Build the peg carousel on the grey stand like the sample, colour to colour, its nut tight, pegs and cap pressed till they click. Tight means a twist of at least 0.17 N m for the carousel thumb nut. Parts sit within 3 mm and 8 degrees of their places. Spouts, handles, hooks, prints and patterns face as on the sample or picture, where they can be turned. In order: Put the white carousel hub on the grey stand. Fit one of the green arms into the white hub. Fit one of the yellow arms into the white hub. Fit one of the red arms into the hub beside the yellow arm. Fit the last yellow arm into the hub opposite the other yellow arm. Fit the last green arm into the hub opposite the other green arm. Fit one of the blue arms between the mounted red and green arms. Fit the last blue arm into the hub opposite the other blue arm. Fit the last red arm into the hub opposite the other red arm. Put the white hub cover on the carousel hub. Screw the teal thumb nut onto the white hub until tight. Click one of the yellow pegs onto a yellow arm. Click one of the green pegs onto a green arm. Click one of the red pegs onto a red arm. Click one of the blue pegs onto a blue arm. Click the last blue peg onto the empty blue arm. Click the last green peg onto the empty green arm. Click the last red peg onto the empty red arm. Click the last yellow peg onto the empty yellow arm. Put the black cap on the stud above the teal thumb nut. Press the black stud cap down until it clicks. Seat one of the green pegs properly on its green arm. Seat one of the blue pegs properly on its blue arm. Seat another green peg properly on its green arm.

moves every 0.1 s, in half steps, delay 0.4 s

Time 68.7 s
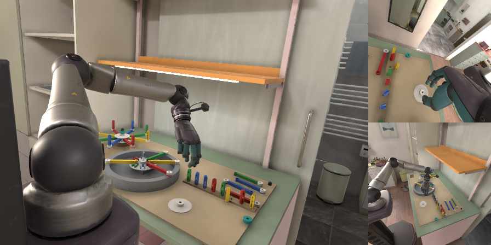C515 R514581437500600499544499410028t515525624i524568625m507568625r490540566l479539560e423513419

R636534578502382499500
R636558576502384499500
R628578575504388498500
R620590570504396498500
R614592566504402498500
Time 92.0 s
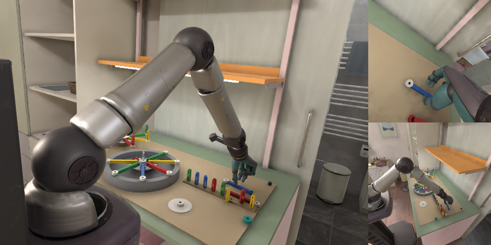C515 R564608460500600500568500573029t515525624i524568625m506569625r490540566l479539559e505492393

hold
hold
R497498497
hold
R497498499
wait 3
R499508498t500505500i500496500m500495500
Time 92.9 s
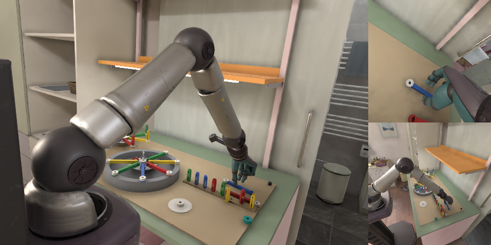C515 R563608460500600501568500573029t515525624i524568625m506569625r490540566l479539559e505492393

R499518498498500501500
R499524498i500496500m500495500
R499522498t500504500i500496500m500495500
R499514498t500504500i500496500m500495500
R499508498i500496500m500495500
Rt500504500i500496500m500495500
Rt500504500i500496500m500495500
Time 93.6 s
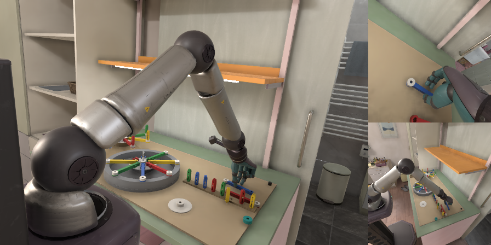C515 R563611460499600500568501573019t515530624i524564625m506563625r490540566l479539559e505494394

Rt500502500i500496500m500499500
Rt500499500i500495500
Rt500502499i500499500m500498499
Rt501508498i499498499m500495498r500500499
R499494498t501515496i499496498m499493497r500500497l500500498
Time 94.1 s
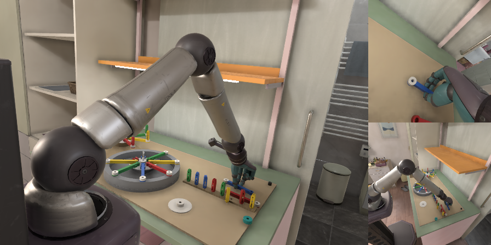C515 R563613460500600500568500573009t515534625i524558625m507557626r490540566l479539559e506495395

R499486498t502518494i498493497m499491496
R492462501r500500497l501500497
R479434507500504500500r500500497
R451416517500508500500t501515495r500500497l501501497
R416416532500516500500i499492497r500500497
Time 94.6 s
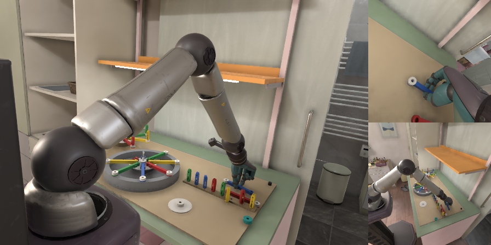C515 R563613460499600500568501573007t515535624i524557625m506557625r490540564l479539558e506495395

R385434546500522500500e329464568
R364460554500526500500r500501497l500500498e302490581
R353480557500528500500e291518582
R349492559499530498500e288540570
R347494560499530498500r499501498l500501498e293556555
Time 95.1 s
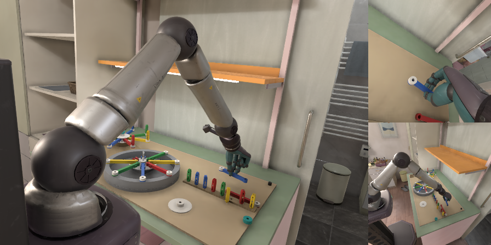C515 R555600463499600500572501569006t515536624i523557625m506557625r490540560l479540554e495487397

R347496560499530498500e300568537
R348496562500528500500e315578521
R347498560500528500500r500502499l500501499e333584507
R347498560500528500500
R347498560500530500500
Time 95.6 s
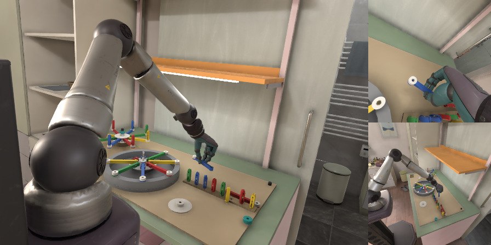C515 R525596475499600500585501553006t515536624i523557625m506557625r490541557l479540552e454489412

R349498559500530500500
R349498559500530500500
R357500553501528502500
R372500547501526502500
R402504536501520502500
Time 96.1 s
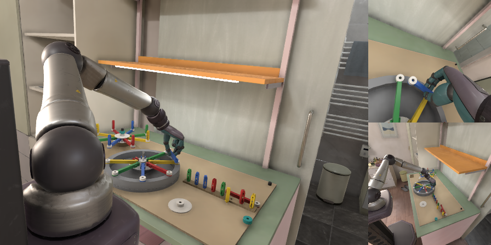C515 R493596488499600500594501534006t515536624i523557625m506557625r490543556l478542551e420506413

R436510523500512500500
R468512512500506500500
R488508503
hold
hold
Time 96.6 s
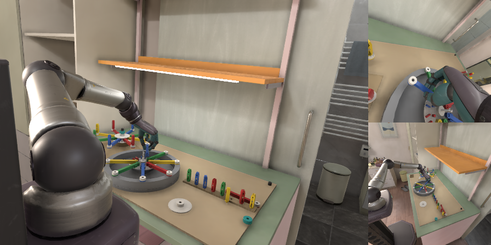C515 R466596499499600500599501516006t515536624i523557625m506557625r490543556l478542551e407519412

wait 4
Rt500515495
hold
R503496497
hold
hold
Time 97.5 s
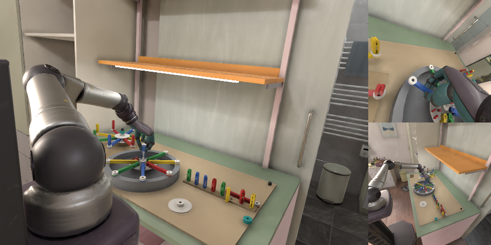C515 R463598500499600500599501515006t515536624i523557625m506557625r490543556l478542551e407521413

R499502498501498497500
R499504498500496496500
R497506499500494496500
R499506498
R499510498
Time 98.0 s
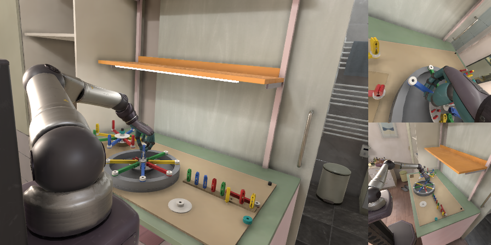C515 R464598500499600500599501515006t515536624i523557625m506557625r490543556l478542551e407521413

R501514497
R501516497
R501514497
R501510497
hold
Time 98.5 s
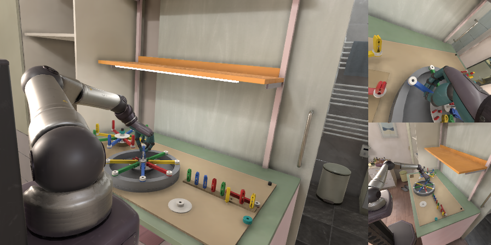C515 R463599500501600500598499518006t515536624i523557625m506557625r490543556l478542551e406523412

hold
hold
Rt500512496i499494498m500494498
Rt500504499i500498499m500498499
Rt500499500i500501500m500501500
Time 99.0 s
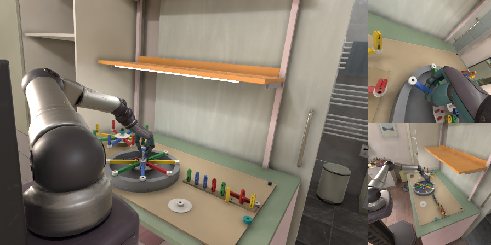C515 R463602500501600500598499518006t515536624i523557625m506556625r490543556l478542551e406524413

Rt500497500i500503500m500503500
Rt500495500i500505500m500505500
Rt500490499i500511500m500512499r500498504l500499503
Rt500492500i500508500m500509500r500499504
Rt500495500r500498507l501498506
Rt500499500l500499503
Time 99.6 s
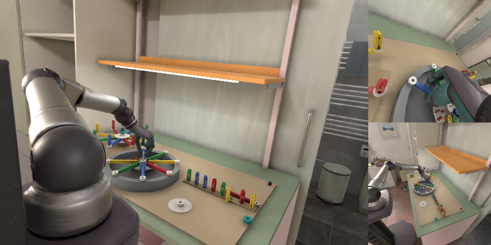C515 R464602500501600500598499518010t515533625i524559625m506558626r490543556l478542551e406524413

Rr500500504
Rr500500502l500500502
R501494497r500500502
R503486497
R511464491500498500500r500500502l501500502e497484493
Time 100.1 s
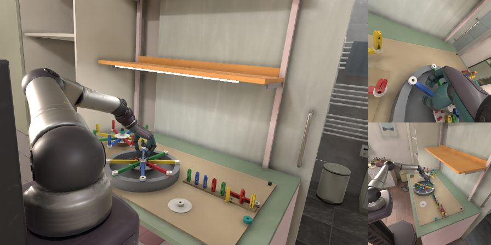C515 R464602500501600500598499518029t515525624i524568625m507568626r490541562l478539556e406524413

R526444480501496502500
R558442462499488503500
R589454444500482504500
R619476427500476504500
R634488418500472504500
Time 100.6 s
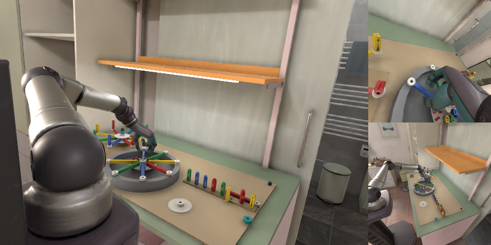C515 R464599499501600500598499518028t515525624i524568625m507568626r490541566l479539559e406523412

R643496412498470505500
R645498411498468505500
R646498410498468505500
R644498409498468505500
R646498409497468503500
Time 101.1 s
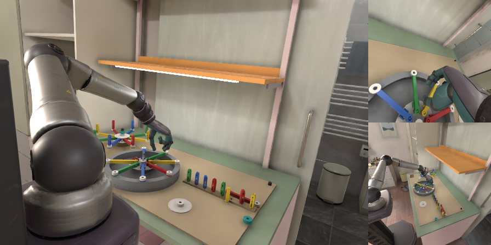C515 R485592487498600500595502532028t515525624i524568625m507568626r490541566l479539559e411508409

R645498411497468503500
R643498412497470503500
R642496415497470503500
R639500414497470503500
R640504415497470503500
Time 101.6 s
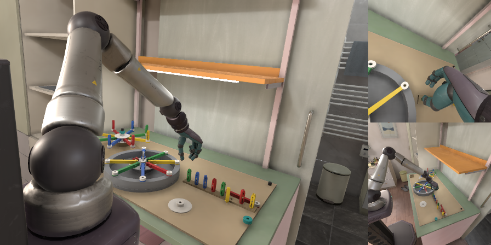C515 R515593469495600497585506553028t515525624i524568625m507568626r490541566l479539559e440487408

R636524417498472505500
R629546420497474503500e663532427
R603566436499478503500e638546447
R572574454501484502500e609552464
R539562474e573544482
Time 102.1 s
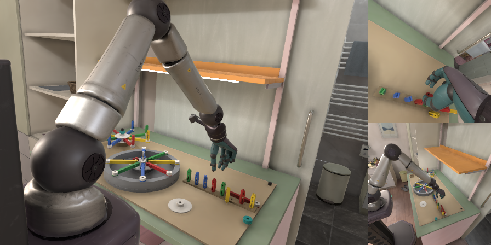C515 R543593452493599493571510570028t515525624i524568625m507568626r490541566l479539559e479477395

R516544487e543532492
R505522496e517516499
Re507508501
R499502498
hold
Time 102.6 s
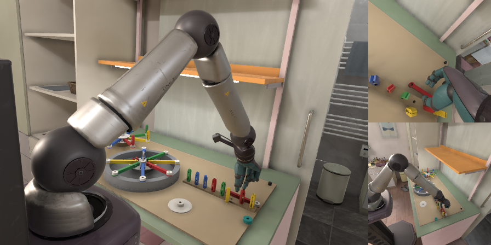C515 R561606442492599491561512578028t515525624i524568625m507568626r490541566l479539559e506485384

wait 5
R497500499
hold
hold
R496508500t500504500i500496500m500494499
R496518500497500499500
R495522498t500504500i500496500m500495500
R497520499t500504500i500496500m500496500
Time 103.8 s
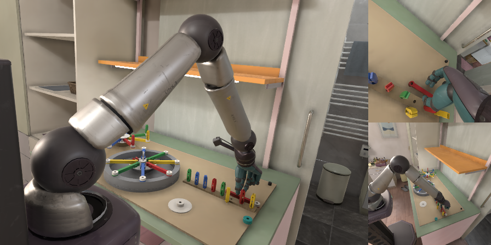C515 R561608441492599491561512578028t515525624i524568625m507568626r490541566l479539559e508487383

R499514498i500496500m500496500
Rt500503500i500496500m500495500
Rt500504500i500496500m500495500
R499500498i500496500m500495500
Rt500504500i500496500m500495500
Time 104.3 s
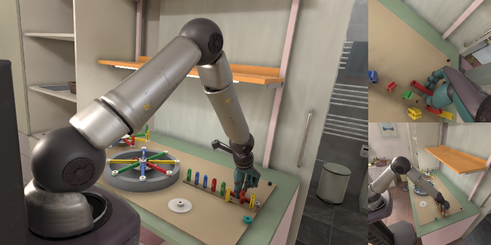C515 R561612441492599490561513578018t515530624i524563625m507562625r490541566l479539559e508489385

Rt500499500i500495500m499500500
Rt500501500i500499500m500498499
Rt501508498i499498499m499496498r500500499
R499494498t501515496i499496498m500493497r500500497l500500497
R499484498t502518494i499494497m499492496
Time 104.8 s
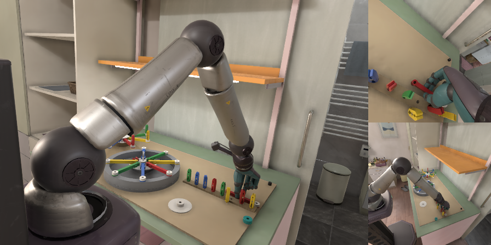C515 R561613441493599490561513578009t515533625i524558625m507557626r490541566l479539559e509489385

R494458501500494500500t502516494i499493497r500500497
R485426505500486500500i498492497m499491496r500500497l501501498
R461394515502468499500t501515495r500500497l501501498
R429378528500444500500r500500497l501501498
R399384539500418500500r500500497l500500498
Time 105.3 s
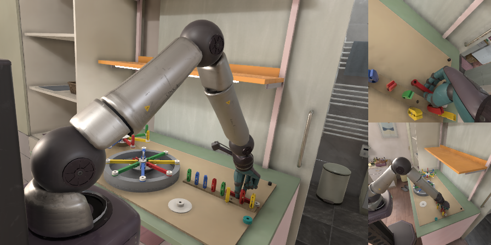C515 R561612441493599490561513578007t515535624i524557625m506556626r490541564l479539557e509489385

R377406549500400500500
R366438554500390500500r500501497l500500498
R361466556501386502500
R360484559501384502500
R359494557501384502500r499501498l500501499
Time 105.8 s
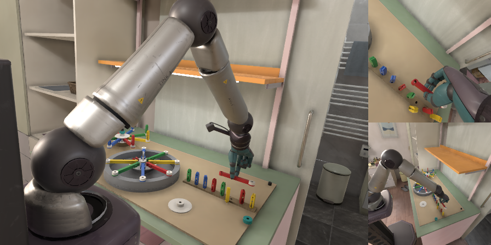C515 R551593445496599488538512592006t515535624i523557625m506556626r490541560l479540554e502478377

R359498557501382502500
R359500557501384502500
R361500556501384502500
R360500554501386502500
R362498553500386500500
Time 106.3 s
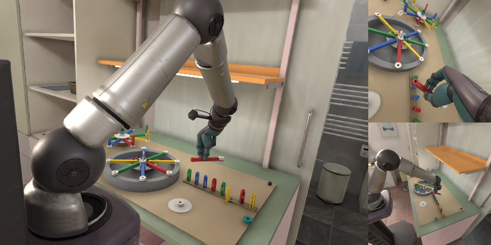C515 R524585457506599489461513591006t515535624i523557625m506556626r490542557l479541552e506479373

R362498553500386500500
R363498555500386500500
R362500553500386500500
R364500553500386500500t500515495r500501500
R365500552500386500500
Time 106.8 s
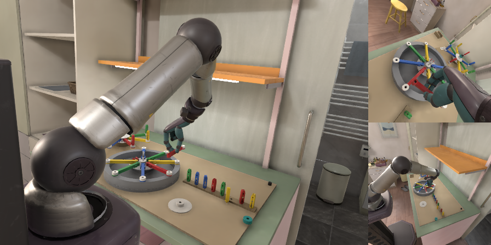C515 R495585469512599497406512532006t515535624i523557625m506556626r490542556l478541551e507490388

R378506546500396500500
R399522537500414500500
R428542525500438500500
R458562514500464500500
R481564506
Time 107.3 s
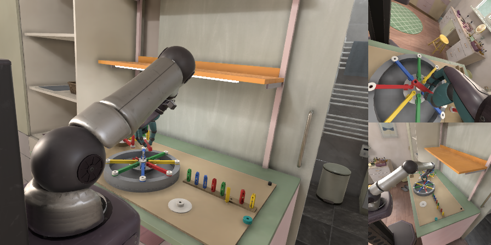C515 R467585481511599507413513452006t515535624i523556625m506556626r490543556l478541551e493504411

R496550502
R499530498
hold
hold
hold
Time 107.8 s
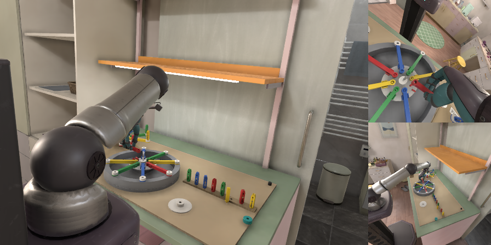C515 R452594488507599510442512420006t515535624i523556625m506556626r490543556l478541551e478517423

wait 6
R503498497
hold
hold
R501500497500494500500
R501504497500492500500
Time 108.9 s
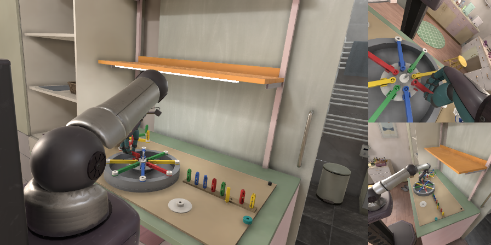C515 R451598488507599511442513420006t515535624i523556625m506556626r490543556l478541551e478519424

R501506497500492500500
R501508497
R501510497
R501514497
R501516497
